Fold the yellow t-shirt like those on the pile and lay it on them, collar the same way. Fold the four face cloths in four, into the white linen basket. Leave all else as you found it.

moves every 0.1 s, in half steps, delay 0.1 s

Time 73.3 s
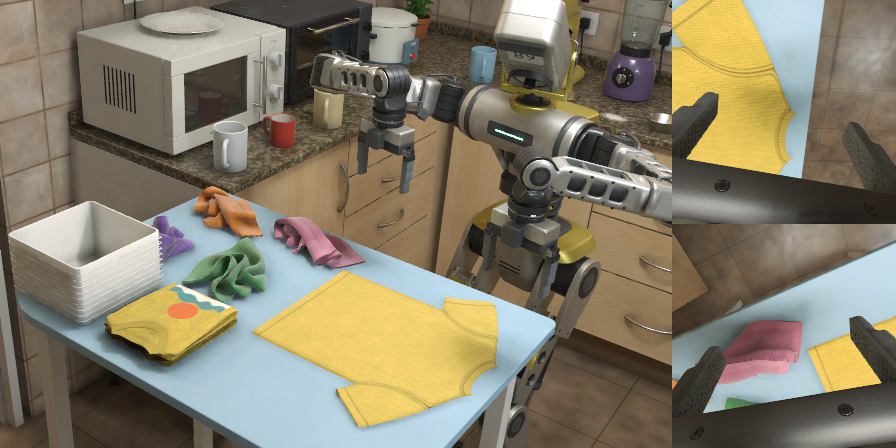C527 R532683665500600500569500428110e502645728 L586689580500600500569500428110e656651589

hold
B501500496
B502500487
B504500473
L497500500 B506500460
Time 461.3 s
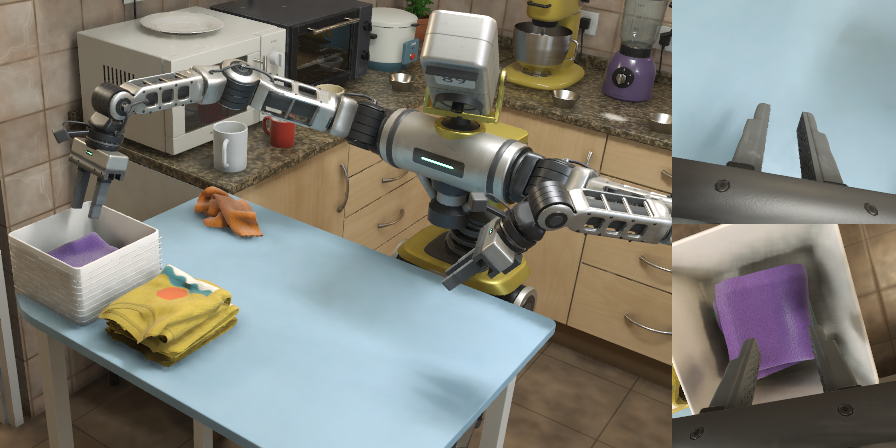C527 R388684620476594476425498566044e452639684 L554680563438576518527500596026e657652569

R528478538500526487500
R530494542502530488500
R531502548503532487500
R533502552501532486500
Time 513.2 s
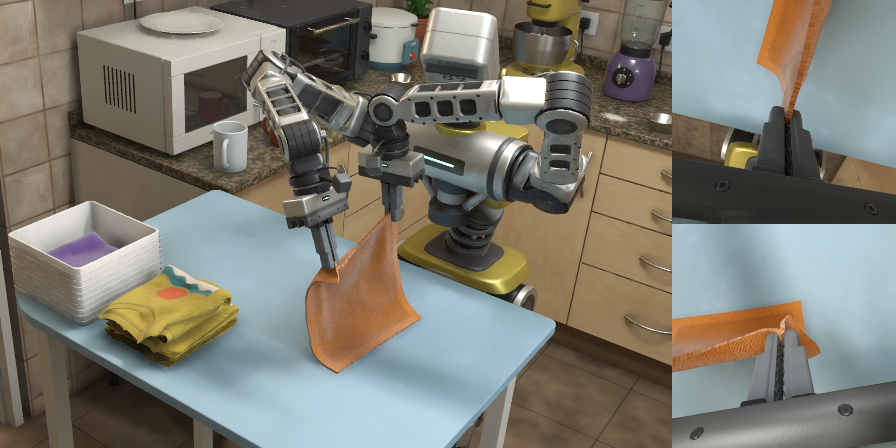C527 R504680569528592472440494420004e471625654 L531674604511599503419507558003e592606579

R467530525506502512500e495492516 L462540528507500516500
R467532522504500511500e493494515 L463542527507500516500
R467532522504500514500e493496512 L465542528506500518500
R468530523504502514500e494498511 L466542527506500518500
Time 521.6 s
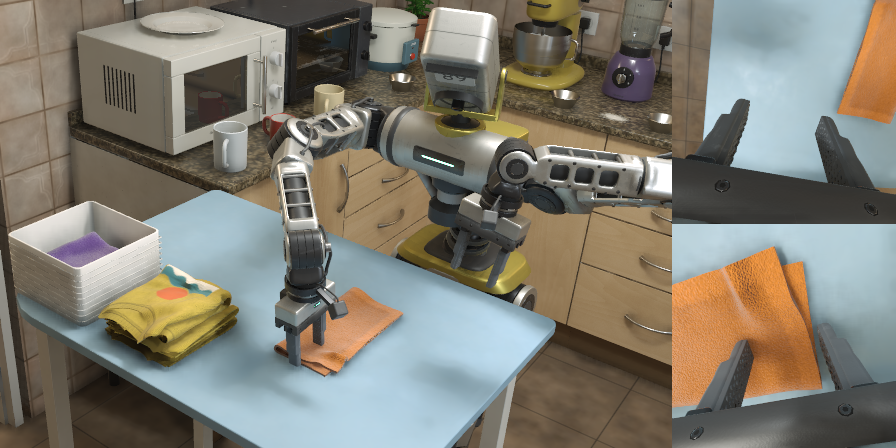C527 R496722564506599508442510419058e486651630 L565682570482598500420485557060e647633568

R500508500
R502510501
R502512501
R502512501500500500500
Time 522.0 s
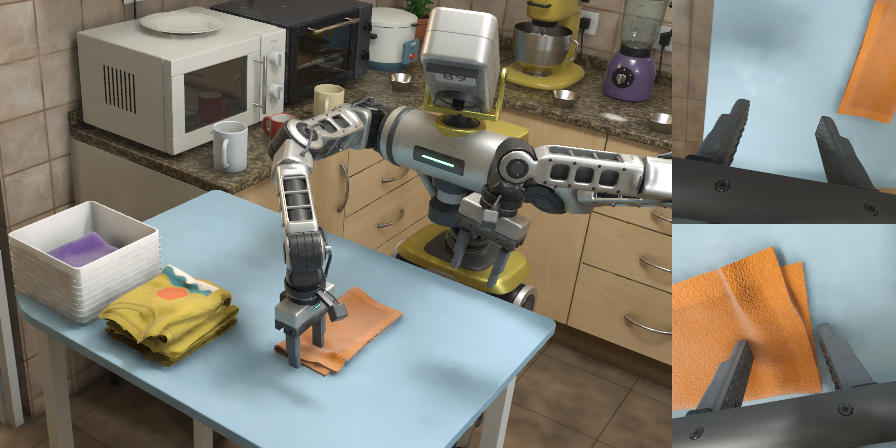C527 R496723564506600508442510419058e486651630 L565681570482598500420485558060e647633568

hold
hold
R502510501
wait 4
R502510504501500498496
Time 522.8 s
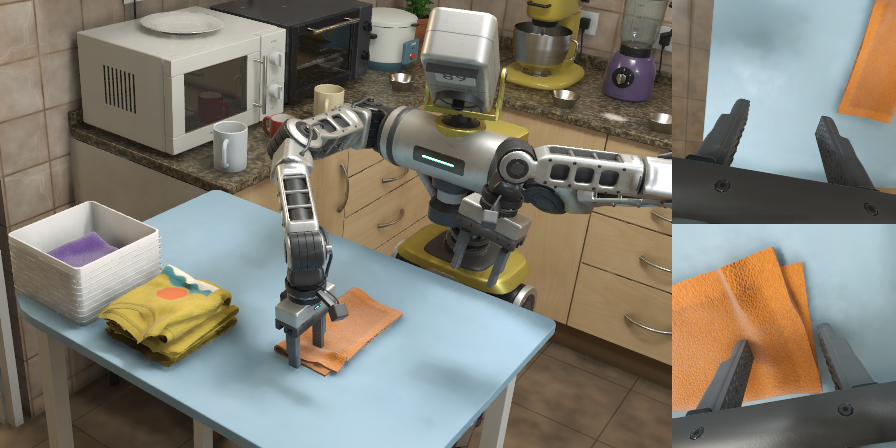C527 R496723564505600507442509419058e485651630 L565682570482598500420485557060e647633568

R502510504502500497493
R503508505504500498494
R503508505504500498493
R505510507
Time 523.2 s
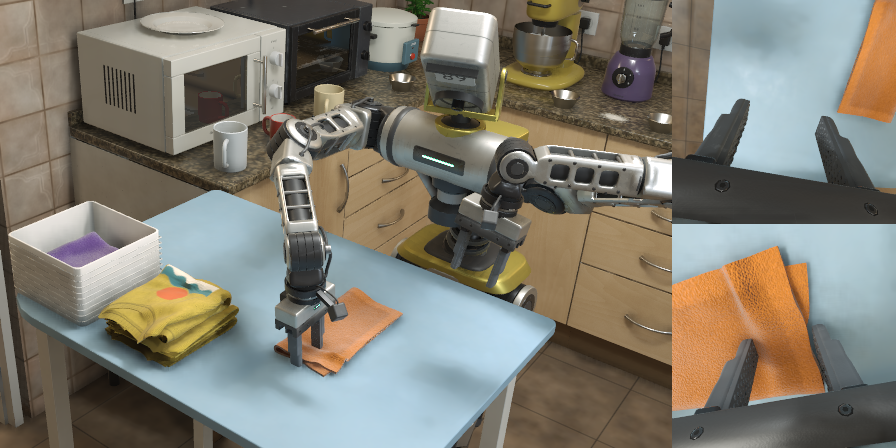C527 R497723565506599508442510419045e485651630 L565682570482598500420485557060e647633568

R505508507502500497497
hold
R505508507504500498497
R507510508504500498500
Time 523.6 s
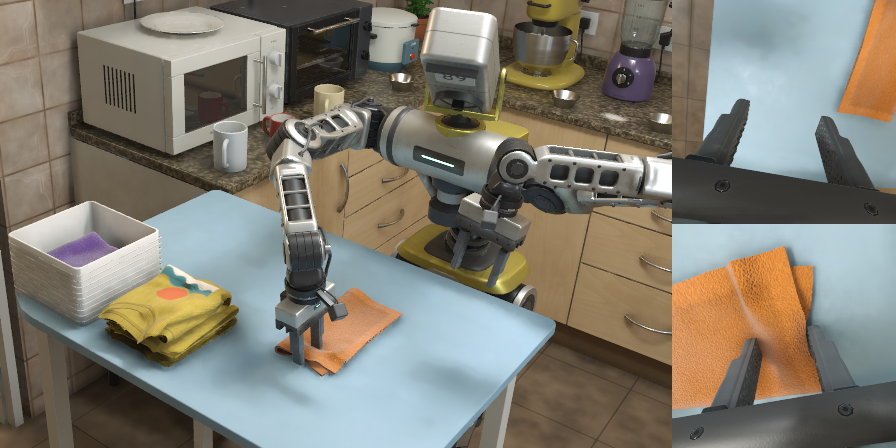C527 R497723565507599509442512420040e485651630 L565682570482598500420485557060e647633568

R507510508504500498495
R507510508505500497500
R507508508505500497497
hold
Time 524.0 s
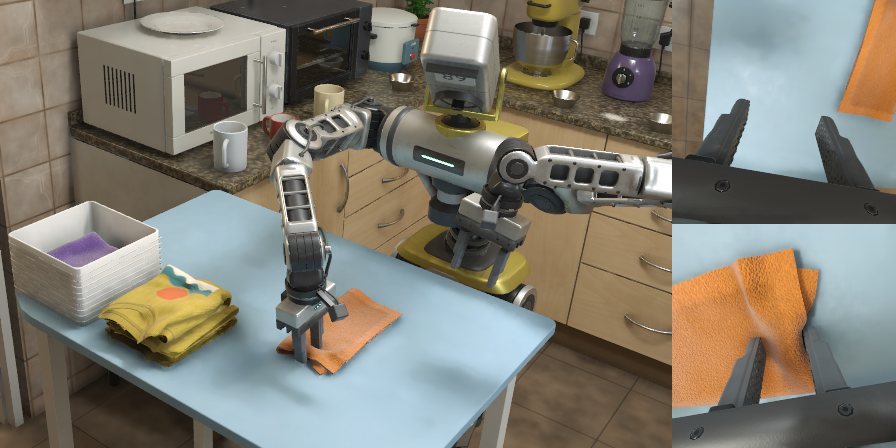C527 R497723566508599511442514420032e485651630 L565682570482598500420485557060e647633568

R507510508505500497496
R507510508
R507508508505498497496
R507508511507498495500
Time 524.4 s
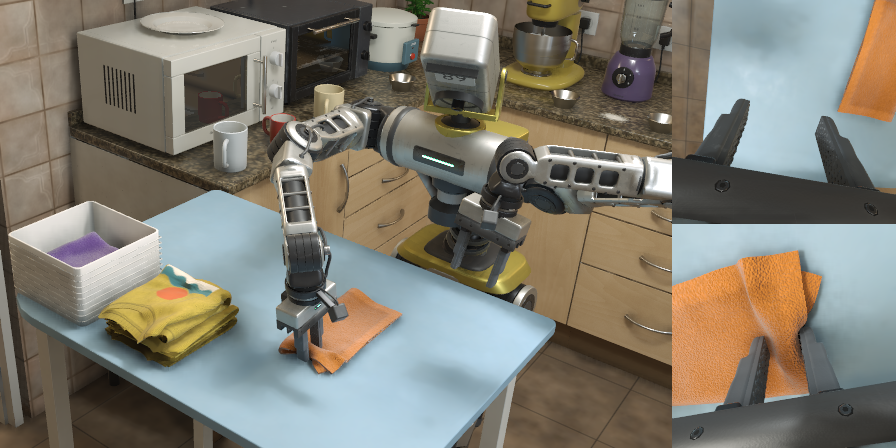C527 R498723567509599513442516420025e486652630 L565682570482598500420485557060e647633568

R507508508507500495496
R507510508507500495500
R505508507507500495500
hold
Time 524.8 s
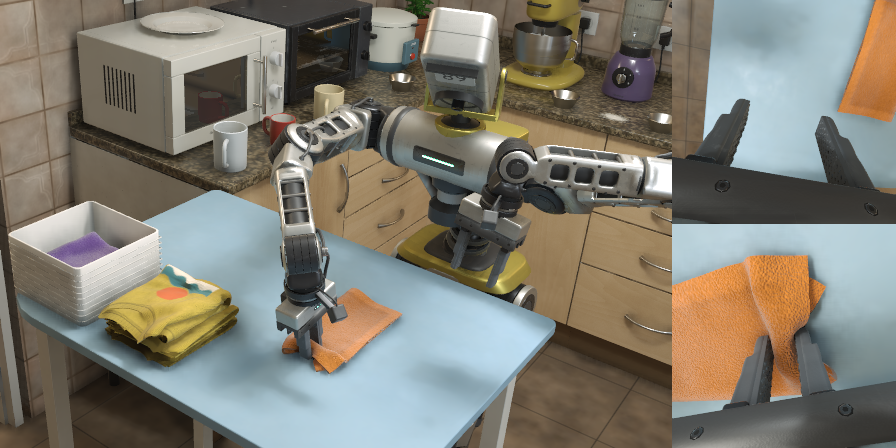C527 R498723567512598516443520421021e486653629 L565682570482598500420485557060e647633568

R505510507
hold
hold
R505510507504500498490
hold
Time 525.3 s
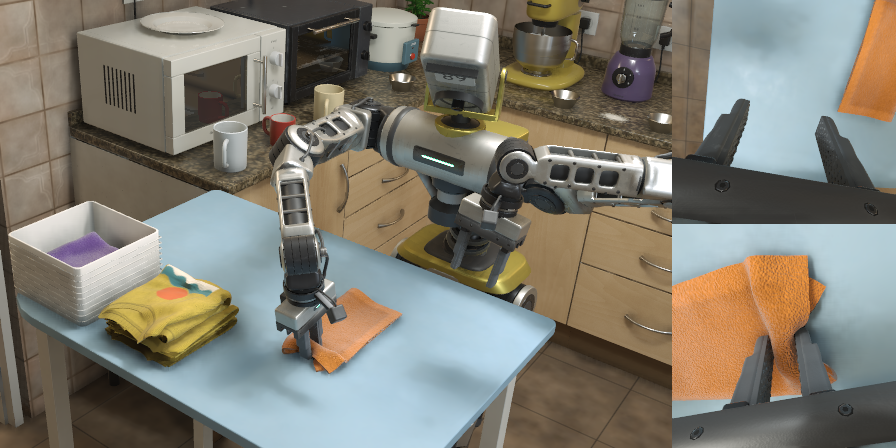C527 R498723567512598516442520421021e487653629 L565682570482598500420485557060e647633568

hold
hold
R503508502501498498494
R503508502501498498494
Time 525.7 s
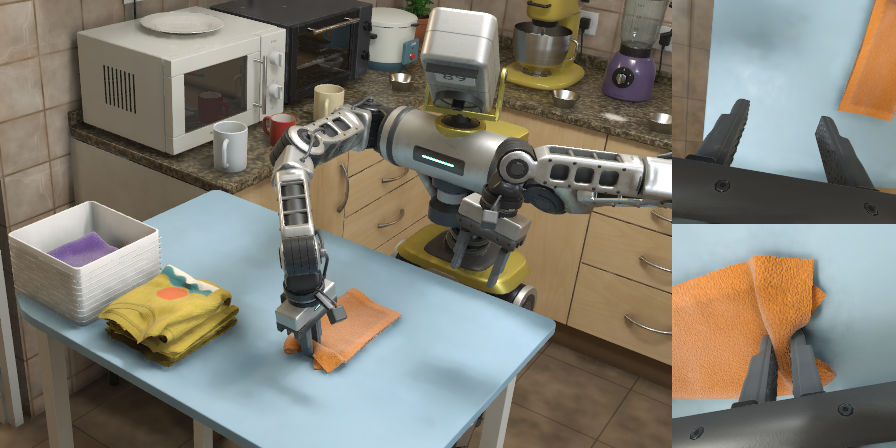C527 R499723568513598518443522421010e487654629 L565682570482598500420485557060e647633568

R502508501500500500495
R502508501500500500495
R502508501500500500495
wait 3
R503496502498500503500
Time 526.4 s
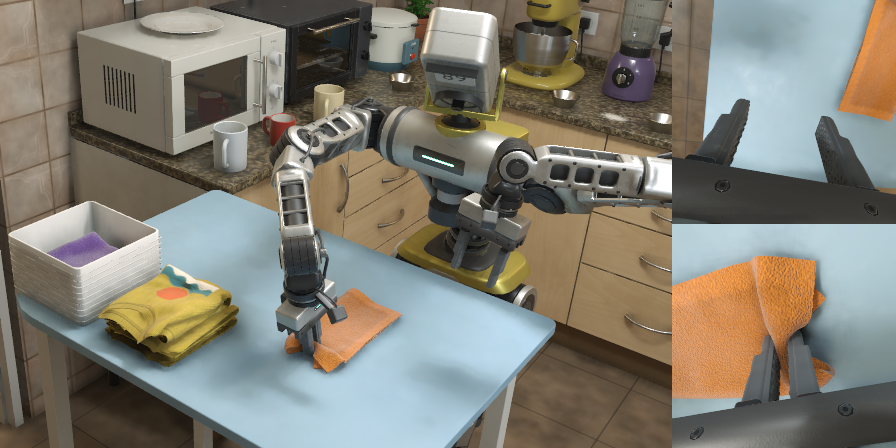C527 R499723568513597518443522421009e487654629 L565682570482598500420485557060e647633568

R505484504495500506500
R507468508491500508500
R508458512487500510500
R512456517484502510500
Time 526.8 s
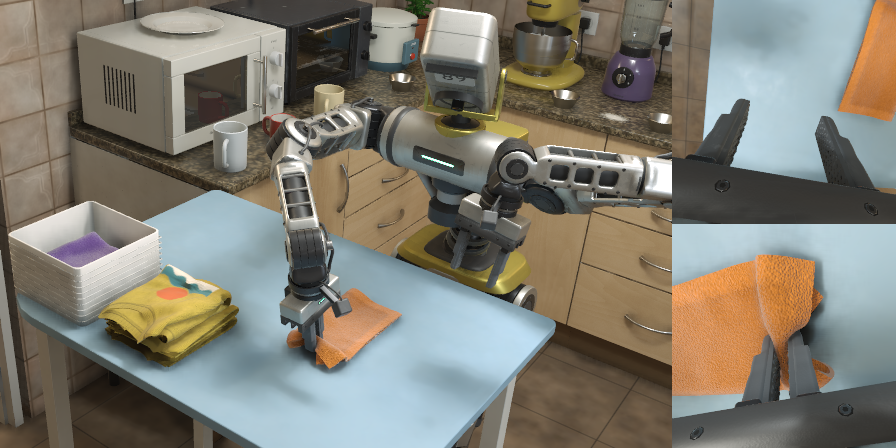C527 R500720569510598515443518420009e485649631 L565682570482598500420485557060e647633568

R515462520486502512500
R517468524486500512500
R522472530483500512500
R525476536482500513500
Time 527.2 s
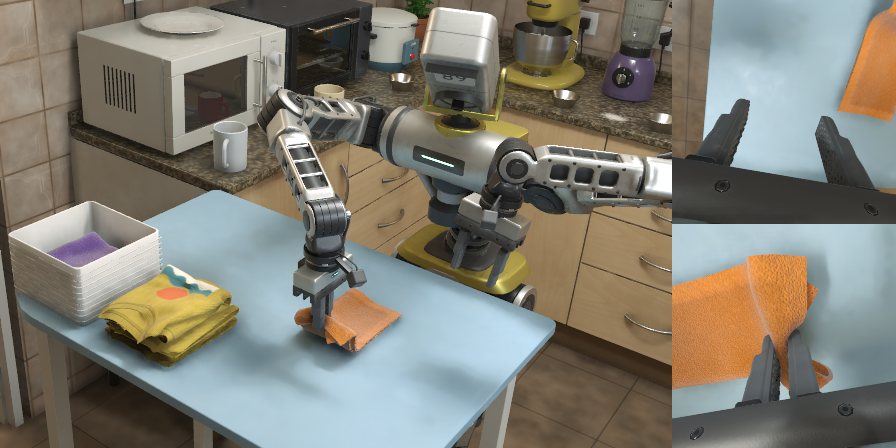C527 R502712573503600505441506419009e480637637 L565682570482598500420485557060e647633568

R528480538482500513500e502442532
R528488538483500512500e507446529
R528496538483500512500
R528504538483500512500
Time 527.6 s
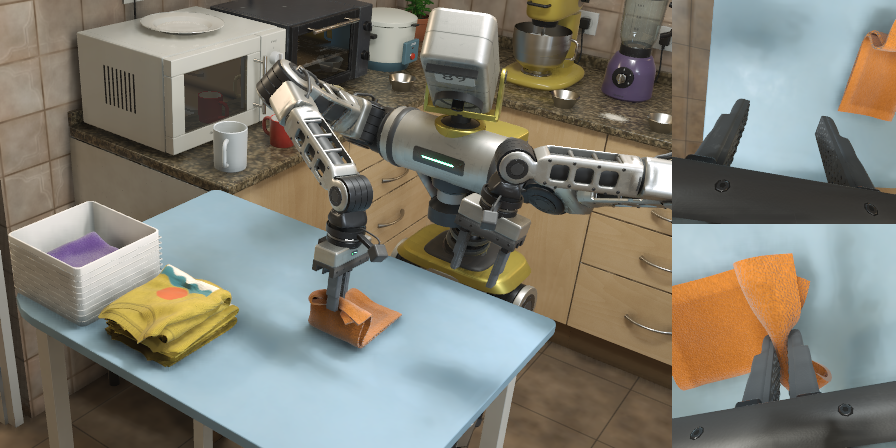C527 R509707581493599490442488420009e479626645 L565682570482598500420485557060e647633568

R528508538484500513500
R527514537484500513500
R527518537483500512500
R525520536484500510500
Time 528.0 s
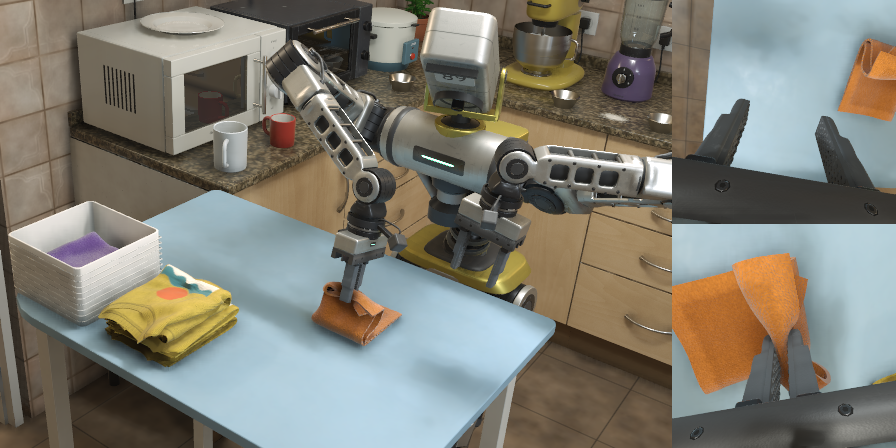C527 R515709589484596479444473422009e484618647 L565682570482598500420485557060e647633568

R523522532484500510500
R519528528486500512500
R518534525486500512500e553490476
R515530520487500510500e546496478
